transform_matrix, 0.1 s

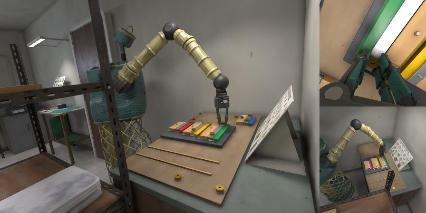R 763 -412 81, 0 1 -100, -97 22 0, 23. Camera 562 -1425 404, -17 97 -19, 98 15 -12
matrix: -0.225 -0.974 0.002 0.763 -0.974 0.225 0.015 -0.412 -0.015 0.001 -1.000 0.081; gripper: 0.023

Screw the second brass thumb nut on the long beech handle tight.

matrix: -0.642 -0.767 0.003 0.762 -0.767 0.642 0.004 -0.415 -0.005 0.001 -1.000 0.081; gripper: 0.000
